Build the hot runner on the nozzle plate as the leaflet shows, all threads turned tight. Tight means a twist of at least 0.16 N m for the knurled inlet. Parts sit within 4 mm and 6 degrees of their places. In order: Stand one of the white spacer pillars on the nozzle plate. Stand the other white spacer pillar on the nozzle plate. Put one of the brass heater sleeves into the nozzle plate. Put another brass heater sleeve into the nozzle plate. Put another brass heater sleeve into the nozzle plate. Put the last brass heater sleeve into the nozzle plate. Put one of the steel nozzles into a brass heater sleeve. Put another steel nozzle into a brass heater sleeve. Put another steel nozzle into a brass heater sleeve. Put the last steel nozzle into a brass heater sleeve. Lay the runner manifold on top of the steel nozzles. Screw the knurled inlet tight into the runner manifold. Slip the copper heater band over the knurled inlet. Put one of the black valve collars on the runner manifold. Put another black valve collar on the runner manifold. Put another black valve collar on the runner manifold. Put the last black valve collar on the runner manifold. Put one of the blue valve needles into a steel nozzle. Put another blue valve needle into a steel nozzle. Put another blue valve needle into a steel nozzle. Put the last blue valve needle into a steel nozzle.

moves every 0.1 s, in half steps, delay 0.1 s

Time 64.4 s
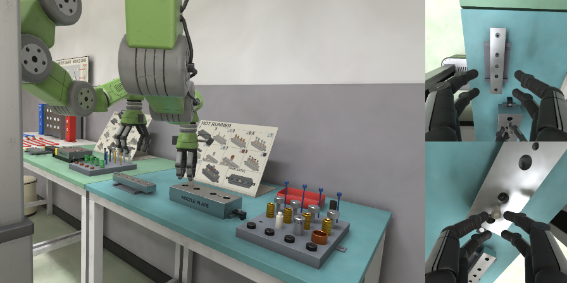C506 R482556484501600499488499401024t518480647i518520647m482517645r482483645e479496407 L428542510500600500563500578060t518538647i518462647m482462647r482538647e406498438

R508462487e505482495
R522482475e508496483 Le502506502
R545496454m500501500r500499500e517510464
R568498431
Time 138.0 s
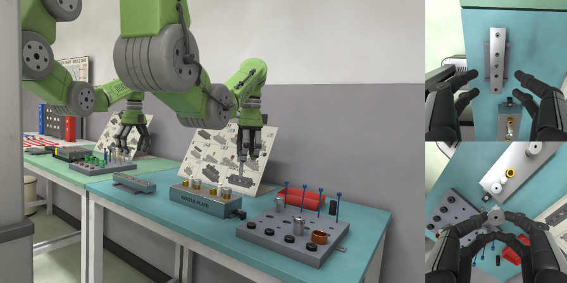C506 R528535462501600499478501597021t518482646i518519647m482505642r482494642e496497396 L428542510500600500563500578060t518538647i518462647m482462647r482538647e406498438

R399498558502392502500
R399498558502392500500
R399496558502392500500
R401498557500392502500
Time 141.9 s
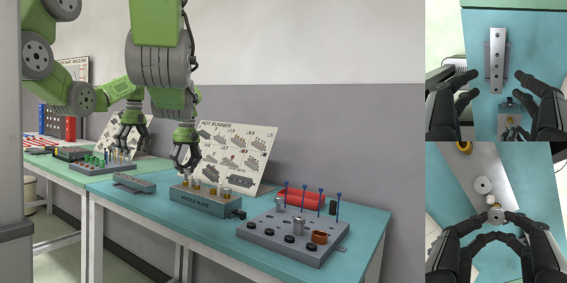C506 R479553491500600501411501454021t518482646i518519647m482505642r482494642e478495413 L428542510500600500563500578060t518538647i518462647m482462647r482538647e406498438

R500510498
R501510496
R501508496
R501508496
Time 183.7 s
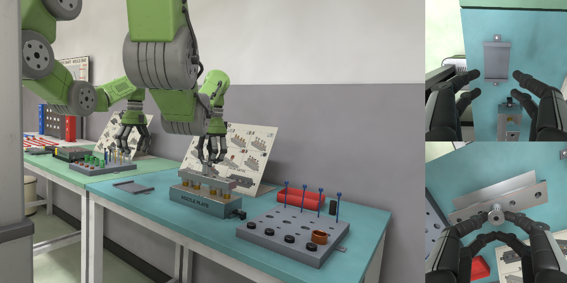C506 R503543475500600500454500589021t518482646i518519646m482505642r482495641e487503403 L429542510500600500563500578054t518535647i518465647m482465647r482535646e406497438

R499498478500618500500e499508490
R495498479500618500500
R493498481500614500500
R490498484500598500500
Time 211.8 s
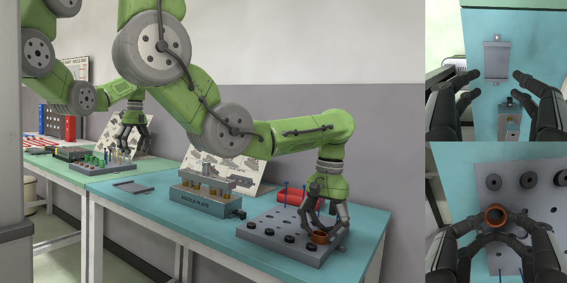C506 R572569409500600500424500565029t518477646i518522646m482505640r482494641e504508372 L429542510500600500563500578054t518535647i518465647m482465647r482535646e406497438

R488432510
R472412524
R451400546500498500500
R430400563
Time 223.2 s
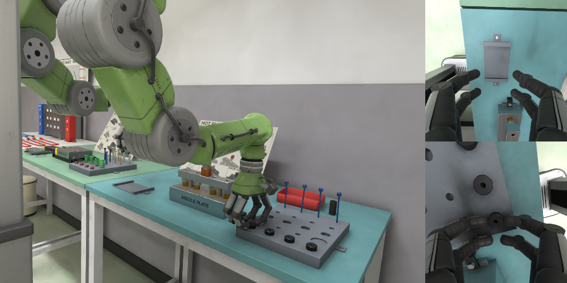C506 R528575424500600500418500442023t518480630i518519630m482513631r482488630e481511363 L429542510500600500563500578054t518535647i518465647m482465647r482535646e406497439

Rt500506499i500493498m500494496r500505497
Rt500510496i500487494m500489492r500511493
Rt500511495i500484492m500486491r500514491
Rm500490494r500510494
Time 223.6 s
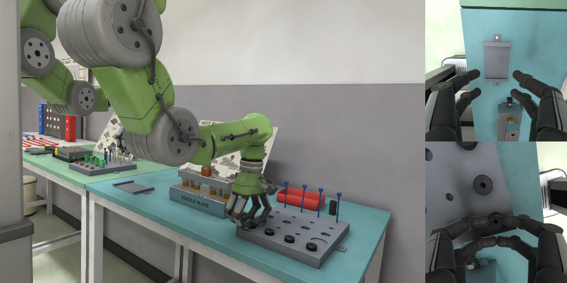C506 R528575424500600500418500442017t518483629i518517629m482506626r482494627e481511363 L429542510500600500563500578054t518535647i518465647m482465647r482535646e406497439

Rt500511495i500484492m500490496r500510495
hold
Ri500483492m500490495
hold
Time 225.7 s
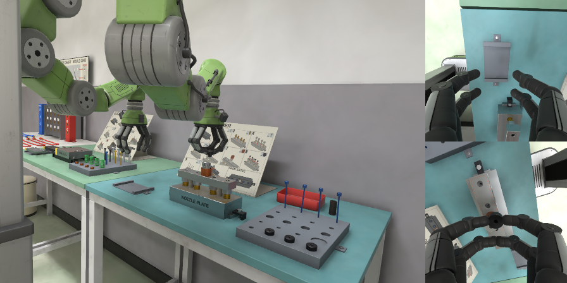C506 R497536470500600499418500442017t518484630i518516630m482506627r482494628e484494396 L429542510500600500563500578054t518535647i518465647m482465647r482535646e406497438

R457516561
R475544535
R490566515
R500566500
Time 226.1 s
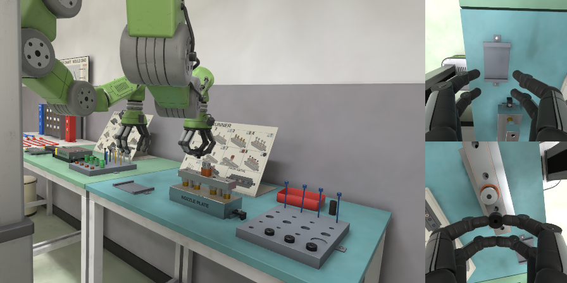C506 R489542482500600499418499442017t518484630i518516630m482506627r482494628e482493407 L428542510500600500563500578054t518535647i518465647m482465647r482535646e406497438

R503548496
R503528494
hold
hold
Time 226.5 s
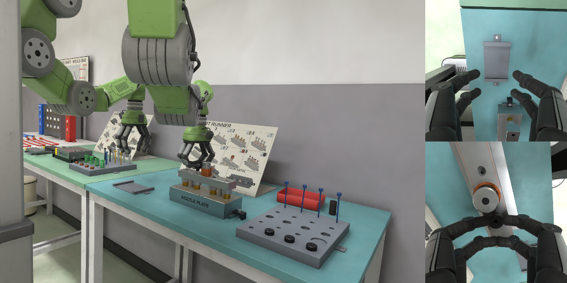C506 R489551482500600500418500442017t518484630i518516630m482506627r482494628e482498406 L429542510500600500563500578054t518535647i518465647m482465647r482535646e406497438

hold
R502500498
R502504498
R501506496
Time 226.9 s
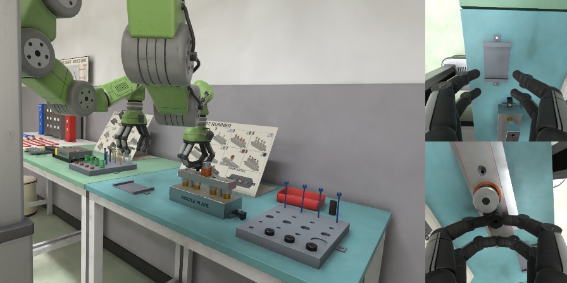C506 R489551482500600500418500442017t518484630i518516630m482506627r482494628e482498406 L428542510500600500563500578054t518535647i518465647m482465647r482535646e406497438

R501508496
R501508496
R500508498
R500508498
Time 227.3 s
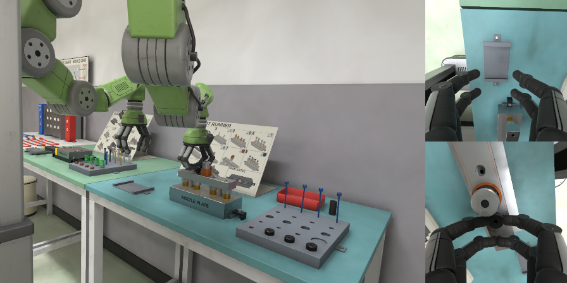C506 R489553482500600500418500442017t518484630i518516630m482506627r482494628e482499406 L429542510500600500563500578054t518535647i518465647m482465647r482535646e406497438

R500508498
hold
R501500496
hold
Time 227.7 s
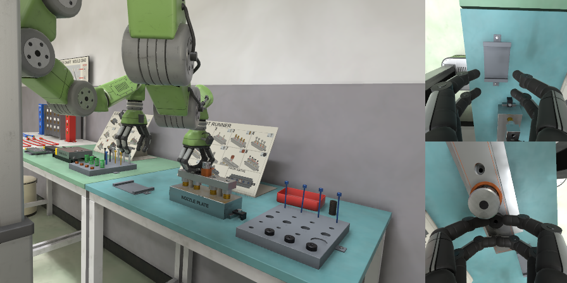C506 R489555482500600500418500442017t518484630i518516630m482506627r482494628e482499406 L429542510500600500563500578054t518535647i518465647m482465647r482535646e406497438

hold
R500500498
Rt500508496i499488494m500493496r500508496
Rt500502499i500496499m500498499r500502499
R500498498t500499500i500501500m500501500r500499500
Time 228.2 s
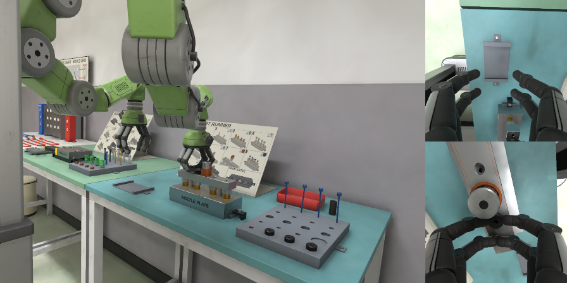C506 R489555482500600500418500442017t518484630i518516630m482506627r482494628e482499406 L429542510500600500563500578054t518535647i518465647m482465647r482535646e406497438

Rt500498500i500501500m500501500
Rt500498500i500502500m500502500r500498500
Rt500498500i500502500m500502500r500498500
Rt500494501i500506500m500509501r500491501
Rt501494501i500509500m500513502r500487502
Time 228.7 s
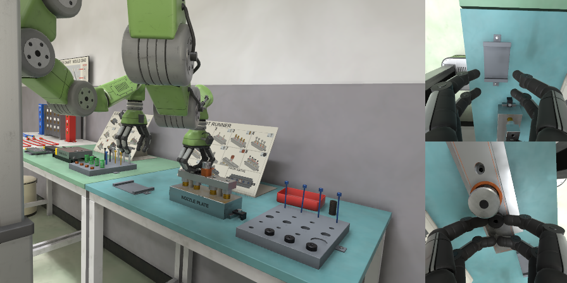C506 R489555482500600500418500442022t518481630i518519630m482508628r482492628e482499406 L429542510500600500563500578054t518535647i518465647m482465647r482535646e406497438

R501494496i500507500r500488502
R501486496t500497500i500502500m500507501
R500470498t500500499i500498500
R501452496t500502500i500496500m500502501
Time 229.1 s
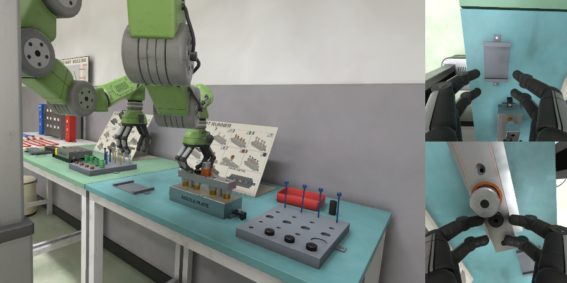C506 R489553482500600500418500442035t518475631i518526630m482520630r482479630e482499406 L429542510500600500563500578054t518535647i518465647m482465647r482535646e406497438

R506440489r500499500
R516440476
R533450452t500501500
R551468428
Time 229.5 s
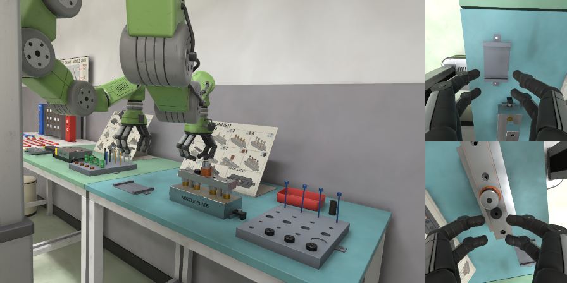C506 R491542480500600500418500442030t518477631i518523630m482522631r482478630e482496405 L428542510500600500563500578054t518535647i518465647m482465647r482535646e406497438

R563488410
R568502403
R571522401
R571542401
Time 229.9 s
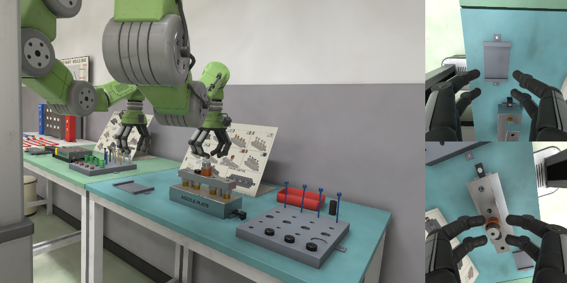C506 R503538463500600501418500442029t518477631i518522630m482522631r482478630e485498391 L429542510500600500563500578054t518535647i518465647m482465647r482535646e406497438

R571558401
R571566401
R571570401
R571570401
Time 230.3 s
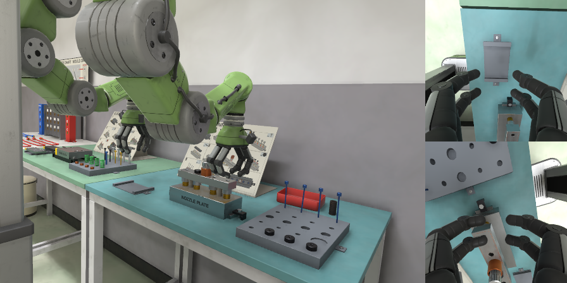C506 R518549443500600501418500442029t518477631i518522630m482522631r482478630e485504375 L429542510500600500563500578054t518535647i518465647m482465647r482535646e406497438

R568568405
R566564408
R553552425
R534534448
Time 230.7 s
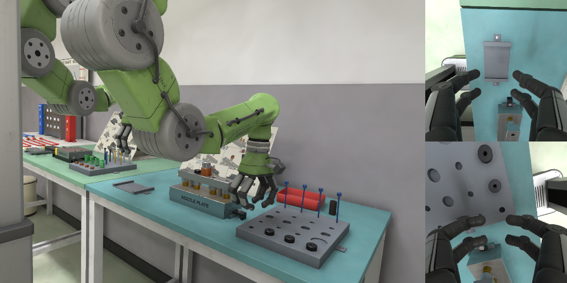C506 R533564423499600501418500442029t518477631i518522630m482522631r482478630e483510365 L429542510500600500563500578054t518535647i518465647m482465647r482535646e406497438

R518518472
R508506489
hold
hold
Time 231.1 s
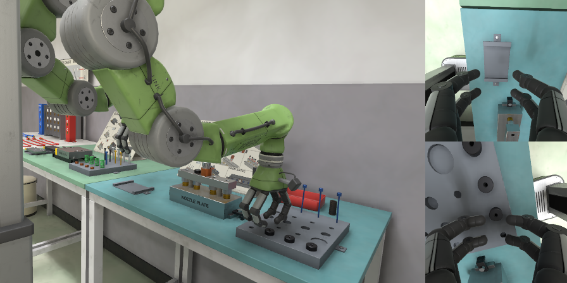C506 R538569416500600500418500442029t518477631i518522630m482522631r482478630e482511363 L429542510500600500563500578054t518535647i518465647m482465647r482535646e406497438

hold
hold
R498504498
R498510498
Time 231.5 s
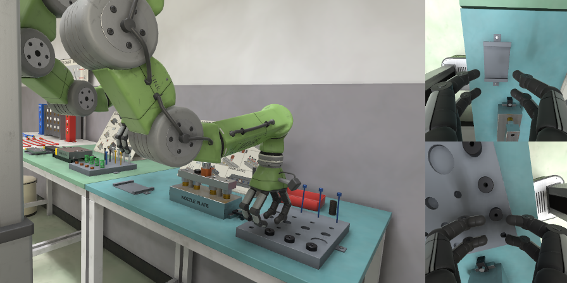C506 R538569416500600500418500442029t518477631i518522630m482522631r482478630e482511363 L429542510500600500563500578054t518535647i518465647m482465647r482535646e406497438

R500520500
R500526500
R498522498
R498514498
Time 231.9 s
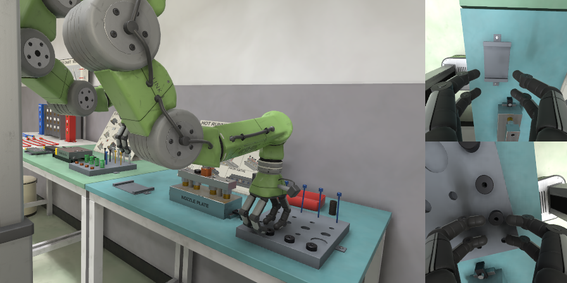C506 R538574416500600500418500442029t518477631i518522630m482522631r482478630e482512363 L429542510500600500563500578054t518535647i518465647m482465647r482535646e406497438

hold
R498502498
Rt500503500i500497500m500497500r500503500
Rt500505500i500495500m500495500r500505500
hold
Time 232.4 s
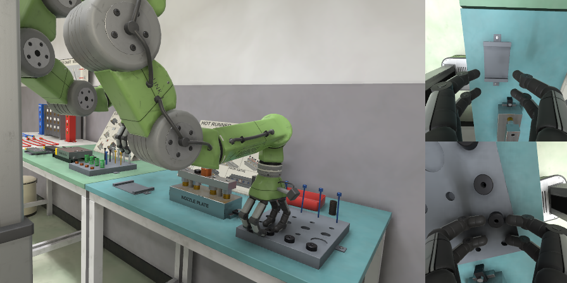C506 R538575416500600500418500442028t518478631i518522630m482522630r482478630e482512363 L429542510500600500563500578054t518535647i518465647m482465647r482535646e406497438

Rt500503500i500495500m500495500r500505500
Rt500499500i500500501m500495500r500505500
Rt500497500i500501500r500505500
Rm500495500r500505500
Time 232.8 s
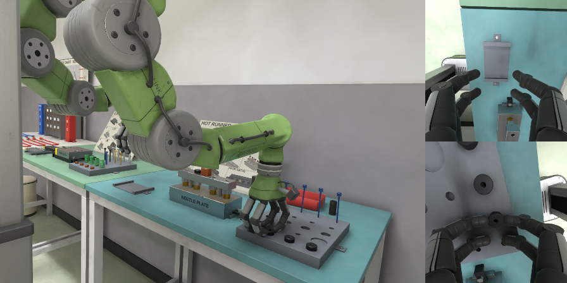C506 R538575416500600500418500442020t518482630i518518630m482515630r482484630e482512363 L429542510500600500563500578054t518535647i518465647m482465647r482535646e406497439

Rm500496500r500505500
Rt500505499i500493498m500495498r500505498
Rt500510496i500487494m500490494r500509494
Rt500513494i500482491m500487491r500513491
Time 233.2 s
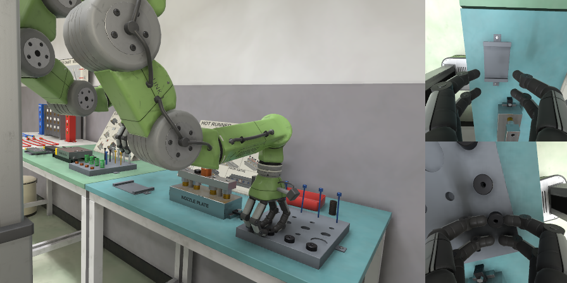C506 R538575416500600500418500442021t518481630i518518630m482510630r482490630e482512363 L429542510500600500563500578054t518535647i518465647m482465647r482535646e406497439

Rt500511495i500484492m500490494r500510494
Rt500512495i500483492m500490495r500510495
hold
Ri500482491
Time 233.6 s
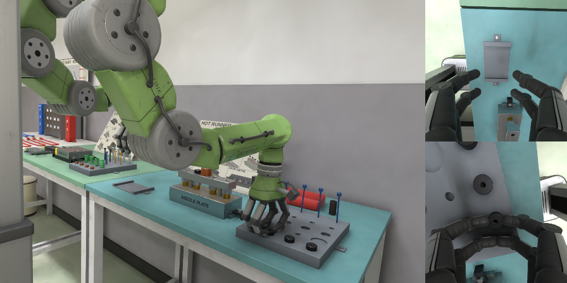C506 R538575416500600500418500442017t518484630i518516630m482506627r482494627e482512363 L429542510500600500563500578054t518535647i518465647m482465647r482535646e406497439

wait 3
R498484498
R498462500
R490434511
R481412523
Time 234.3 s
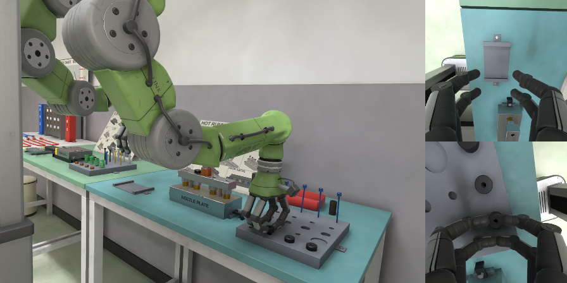C506 R538571416500600500418500442017t518484630i518516631m482506628r482494628e482511363 L429542510500600500563500578054t518535647i518465647m482465647r482535646e406497439

R463402545
R446400565
R436400578
R434404583
